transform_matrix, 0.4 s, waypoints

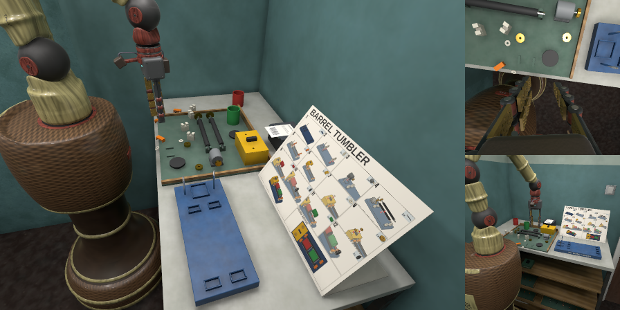R 359 -135 213, 0 -1 -100, 27 -96 1, 40. Base. Camera 448 -859 604, 17 77 -62, 98 -18 4
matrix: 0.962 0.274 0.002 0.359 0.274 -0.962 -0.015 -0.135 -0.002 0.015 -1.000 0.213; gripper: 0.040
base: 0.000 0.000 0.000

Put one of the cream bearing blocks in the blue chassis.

matrix: 0.920 0.391 0.004 0.403 0.391 -0.920 -0.001 -0.004 0.004 0.003 -1.000 0.159; gripper: 0.031
